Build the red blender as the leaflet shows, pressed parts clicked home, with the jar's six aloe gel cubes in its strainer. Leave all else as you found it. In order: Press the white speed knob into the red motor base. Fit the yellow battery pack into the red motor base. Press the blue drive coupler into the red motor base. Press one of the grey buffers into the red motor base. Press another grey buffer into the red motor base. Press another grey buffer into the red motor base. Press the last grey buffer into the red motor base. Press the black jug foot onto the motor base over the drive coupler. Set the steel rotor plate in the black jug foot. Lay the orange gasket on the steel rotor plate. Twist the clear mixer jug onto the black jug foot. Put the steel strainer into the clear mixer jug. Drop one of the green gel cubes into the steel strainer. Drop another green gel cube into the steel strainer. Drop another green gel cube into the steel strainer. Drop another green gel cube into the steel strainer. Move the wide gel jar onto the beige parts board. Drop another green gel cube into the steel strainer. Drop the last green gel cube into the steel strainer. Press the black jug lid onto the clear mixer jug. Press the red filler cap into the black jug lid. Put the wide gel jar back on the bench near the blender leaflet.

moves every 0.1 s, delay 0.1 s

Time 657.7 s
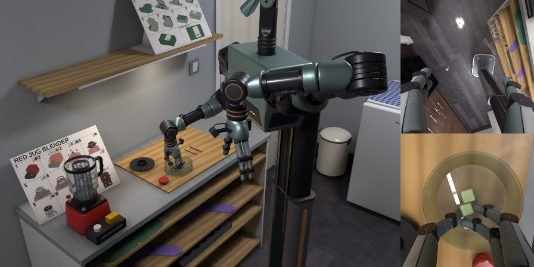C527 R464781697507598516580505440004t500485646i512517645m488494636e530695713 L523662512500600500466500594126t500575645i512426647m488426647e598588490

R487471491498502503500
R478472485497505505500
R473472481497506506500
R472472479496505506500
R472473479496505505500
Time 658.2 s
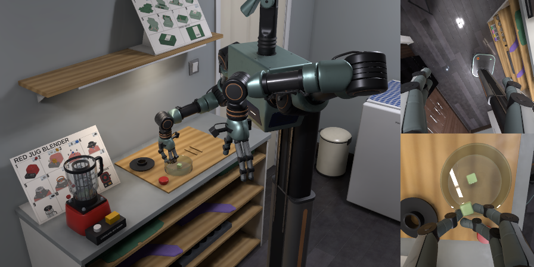C527 R456767691501599513576507435004t500485646i512517645m488494636e525692716 L523662512500600500466500594126t500575645i512426647m488426647e598588490

R472474479496504505500
R473475479496504505500
R473474478496504505500
R473475479496504505500
R473475479496504505500
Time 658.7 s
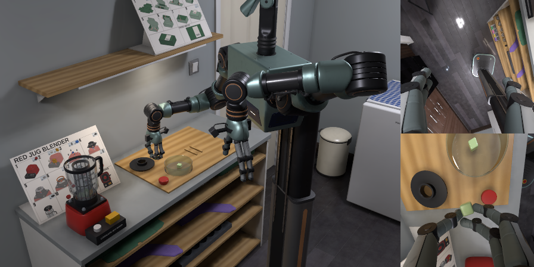C527 R440753680493600505570509429004t500485646i512517645m488494636e516695711 L523662512500600500466500594126t500575645i512426647m488426647e598588490

R472474478496504505500
R472474478496504505500
R473475479497504505500
R473475478496504505500
R473475478496504505500
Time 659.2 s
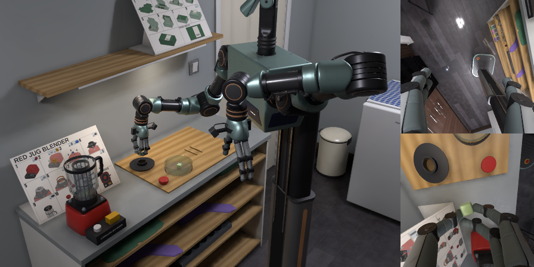C527 R425740668485599499563509423004t500485646i512517645m488494636e505698700 L523662512500600500466500594126t500575645i512426647m488426647e598588490

R473474479496503505500
R473474479496503505500
R473475479495504504500
R473474478495504504500
R473475479496503505500
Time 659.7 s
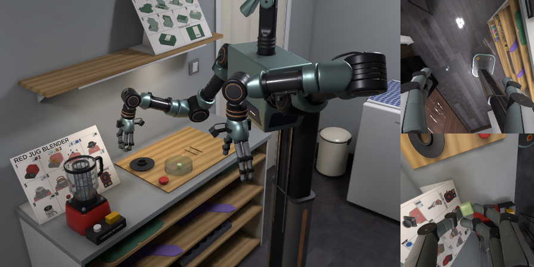C527 R410727655476597493557508418004t500485646i512517645m488494636e493698687 L523662512500600500466500594126t500575645i512426647m488426647e598588490

R473475478496503505500
R473475477496503504500
R473476477496502504500
R473478476497501504500
R474480474498500504500
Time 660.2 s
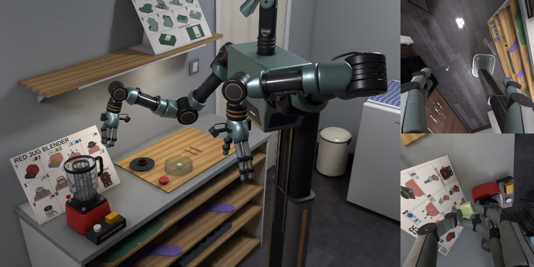C527 R395714643469594487552505415004t500485646i512517645m488494636e481693673 L523662512500600500466500594126t500575645i512426647m488426647e598588490

R474480471498499504500
R475483470499497504500
R476485468500496503500
R480490467500497502500
R483495464499498500500
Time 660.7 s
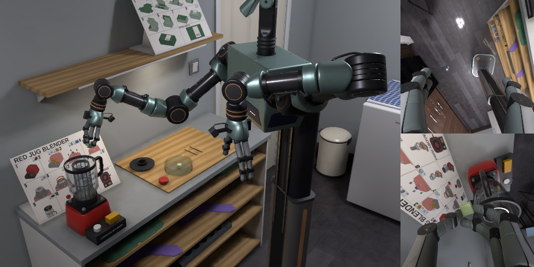C527 R381705627464592484555506417004t500485646i512517645m488494636e472684657 L523662512500600500466500594126t500575645i512426647m488426647e598589489

R490505463498498497500
R497513465497498494500
R501516473497498494500
R502513482497499495500
R502507492
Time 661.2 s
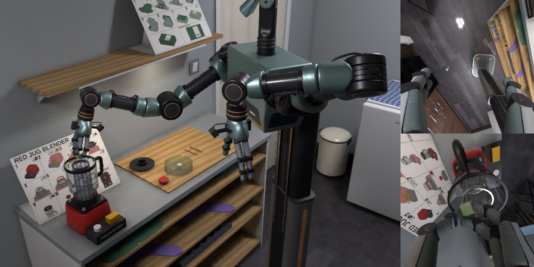C527 R376709608471594479558500419004t500485646i512517645m488494636e466673645 L523662511500600500466500594126t500575645i512426647m488426647e598589489

R502501499499500499500
hold
hold
hold
hold
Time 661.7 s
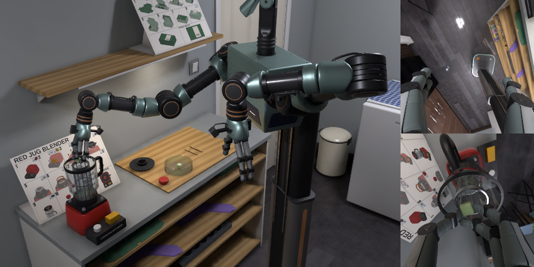C527 R376711606474594478558497419004t500485646i512517645m488494636e466672644 L523662512500600500466500594126t500575645i512426647m488426647e598589489

R501499502
hold
R501499502
R501499502
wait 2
R504499499
R507499497
R506499497
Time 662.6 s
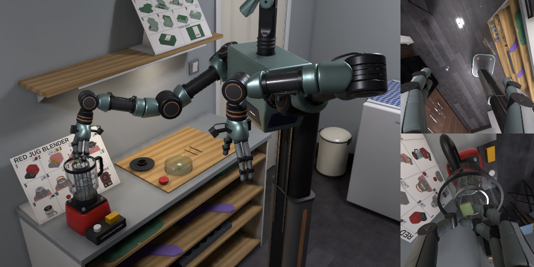C527 R377711605474594478558497419004t500485646i512517645m488494636e466672644 L523662512500600500466500594126t500575645i512426647m488426647e598589489

hold
hold
hold
Rt500497499i500502499
hold
Ri500502499
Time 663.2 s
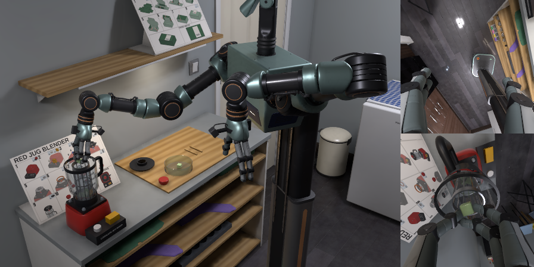C527 R378711605474594478558497419005t500484645i512517645m488494636e467673643 L523662512500600500466500594126t500575645i512426647m488426647e598589489

Rt500496500i500503500
Rt500495500i500505501
Rt500495501i500503501
Ri500501501
hold
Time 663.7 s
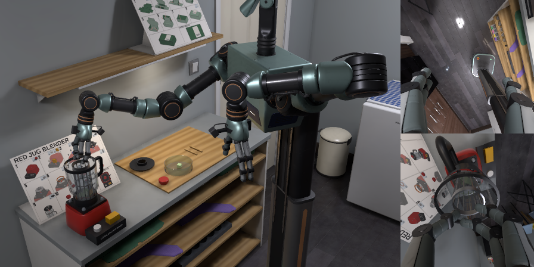C527 R378711605474594478558497419013t500478645i512522645m488494636e467673643 L523662511500600500466500594126t500575645i512426647m488426647e598589489

Ri500500501
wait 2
R507492508500498498500
R514486516501496496500
R523486527502493494500
R531491536503491493500
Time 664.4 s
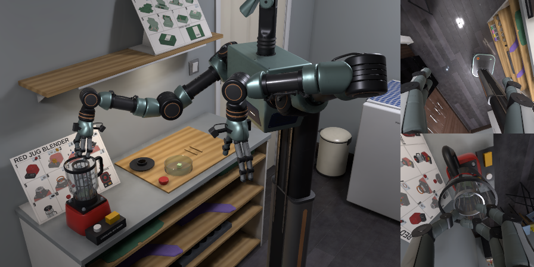C527 R382708609478595478561496421015t500476646i512522646m488494636e467676647 L523662511500600500466500594126t500575645i512426647m488426647e598589489

R536500541504489494500
R537510541504488496500
R537518538504489498500
R536523536505490499500
R535526536505490499500
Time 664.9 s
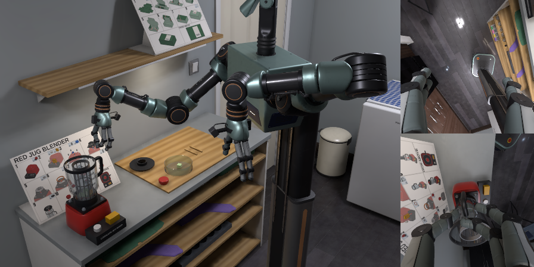C527 R400712629489598482575497434015t500476646i512522646m488494636e477690663 L523662512500600500466500594126t500575645i512426647m488426647e598589489

R534527536504491499500
R534528536504491499500
R533528535504492499500
R534528536504492499500
R534528536503492498500
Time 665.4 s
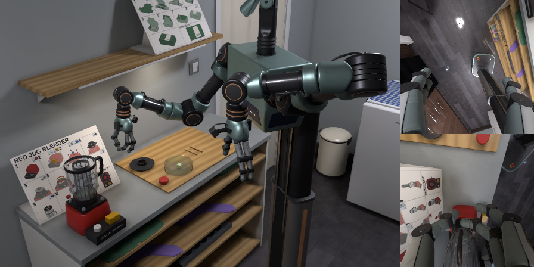C527 R418727648492599488585501447015t500476646i512522646m488494636e493699684 L523662512500600500466500594126t500575645i512426647m488426647e598589489

R535527535502493498500
R535527535502494498500
R535526535502494498500
R536526535502494498500
R535525535502495498500
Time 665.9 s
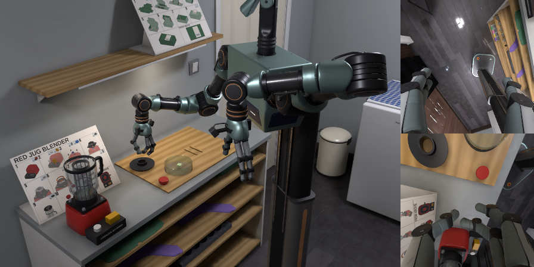C527 R434740665496600492590500457015t500476646i512522646m488494636e507696704 L523662512500600500466500594126t500575645i512426647m488426647e598588489

R535525534501496498500
R535526534501497499500
R535526534502497499500
R534526535502496499500
R533525535502494499500
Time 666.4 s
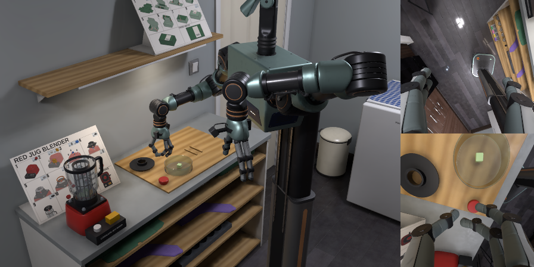C527 R454756686500600495594499465015t500476646i512522646m488494636e521677730 L523662512500600500466500594126t500575645i512426647m488426647e598588490

R532524533503493500500
R530522530503493500500
R522517522502495500500
R516511516501496500500
R508505508
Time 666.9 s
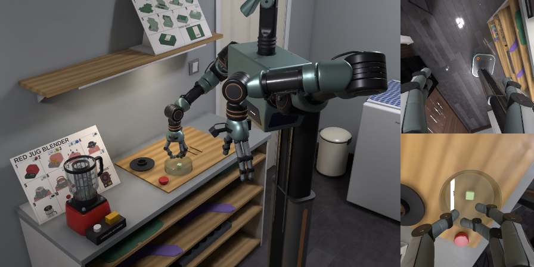C527 R467767700500600499597500475015t500476646i512522646m488494636e525667736 L523662512500600500466500594126t500575645i512426647m488426647e598588490

hold
hold
hold
hold
hold
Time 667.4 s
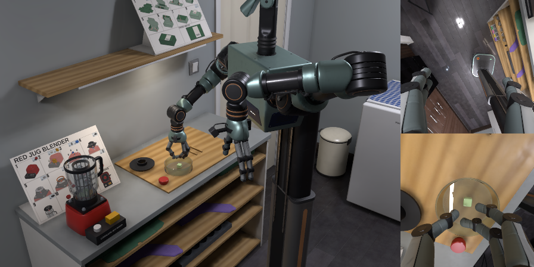C527 R469768702500600500597500476015t500476646i512522646m488494636e526666737 L523662512500600500466500594126t500575645i512426647m488426647e598588490

R501499499
hold
hold
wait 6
R501508500
R501517499501501501500
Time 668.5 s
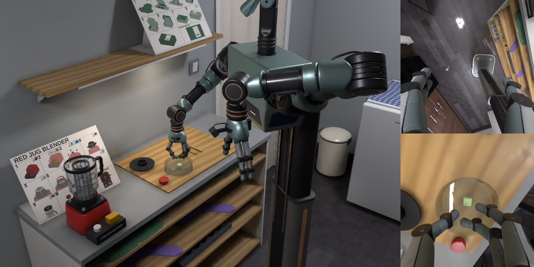C527 R469769702500600500597500476015t500476646i512522646m488494636e526666737 L523662512500600500466500594126t500575645i512426647m488426647e598588490

R502521499
R501519500500500500500
R501517500
R501513500
R501507500
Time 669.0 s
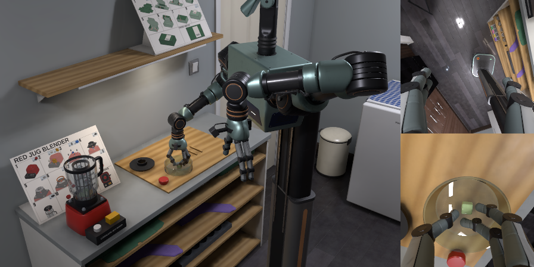C527 R469779702500600500597500476015t500476646i512522646m488494636e532679729 L523662512500600500466500594126t500575645i512426647m488426647e598588490

hold
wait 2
Rt500503500i500497500
Rt500504500i500496500
Rt500504500
Rt500505500i500496499
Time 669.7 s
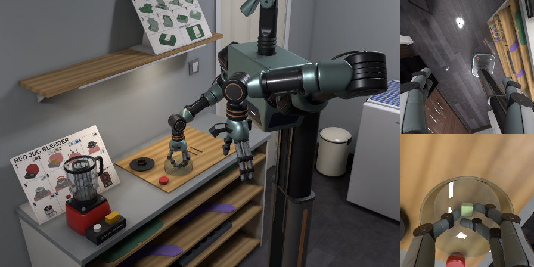C527 R469780702500600500597500476010t500480646i512519646m488494636e533681727 L523662512500600500466500594126t500575645i512426647m488426647e598588490

Rt500505499i500496499
Rt500505499i500496499
Rt500505499i500496499
Ri500496499
hold
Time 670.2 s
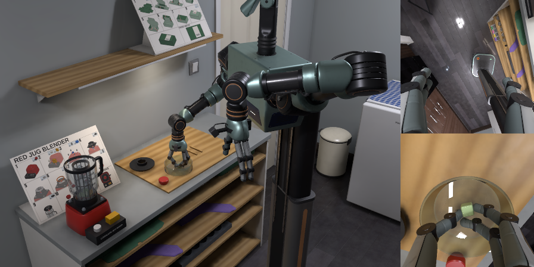C527 R469780702500600500597500476005t500484645i512518646m488494636e533681727 L523662512500600500466500594126t500575645i512426647m488426647e598588490

hold
R499488498i500495499
R496476495500500501500
R489472487499501502500
R481474478498502502500
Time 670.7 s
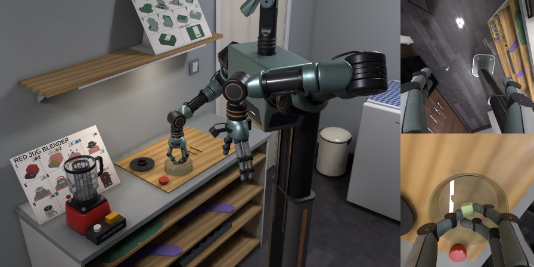C527 R467773699498600500597501475005t500484645i512517646m488494636e530676731 L523662512500600500466500594126t500575645i512426647m488426647e598588490

R476474473498502502500
R476475473497502502500
R477475473497502502500
R476475473497502503500
R477475473497502503500
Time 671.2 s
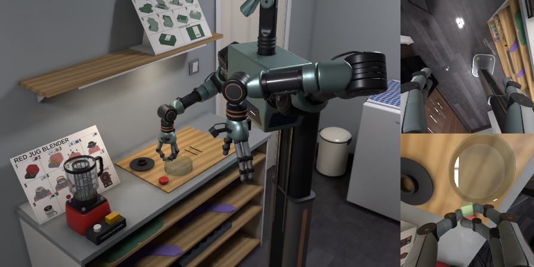C527 R454760684494600495596504471005t500484645i512517646m488494636e524681727 L523662512500600500466500594126t500575645i512426647m488426647e598588490

R477475473498502503500
R476474473498502503500
R477475473497502502500
R476475473497502502500
R477476474497502503500
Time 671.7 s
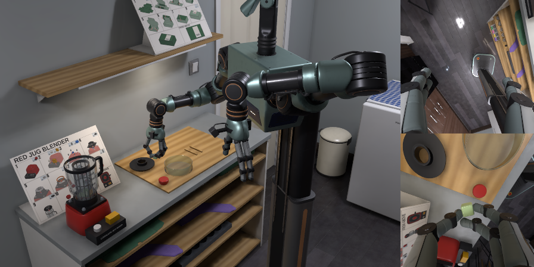C527 R442748671490599491594506468005t500484645i512517646m488494636e518689718 L523662512500600500466500594126t500575645i512426647m488426647e598588490

R477475474498502503500
R478475473498502502500
R477474472497502502500
R476475473497502503500
R476475474497502503500
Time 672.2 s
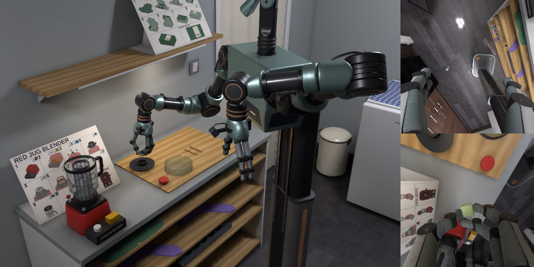C527 R430734656486598487593509464005t500484645i512517646m488494636e507698701 L523662512500600500466500594126t500575645i512426647m488426647e598588490

R477475474497502503500
R477475473
R477475473498501502500
R477475473497502503500
R476475473497502503500
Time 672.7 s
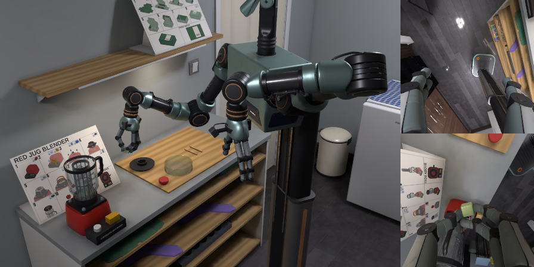C527 R417722642481597483591511461005t500484645i512517646m488494636e495700682 L523662512500600500466500594126t500575645i512426647m488426647e598588490

R476475473497501503500
R476476473497501503500
R476478473498501503500
R475479473498500503500
R473482472498499503500
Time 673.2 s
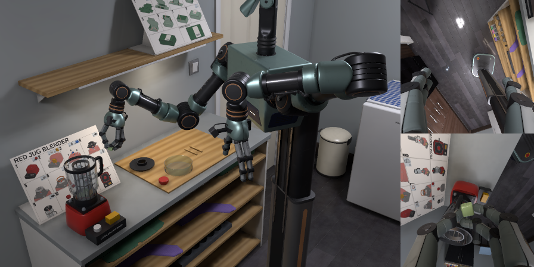C527 R403710626476595479590513458005t500484645i512517646m488494636e483695664 L523662512500600500466500594126t500575645i512426647m488426647e598588490

R472486472498499503500
R471490472498499502500
R471495473497499500500
R470503475497500497500
R472511478496501495500
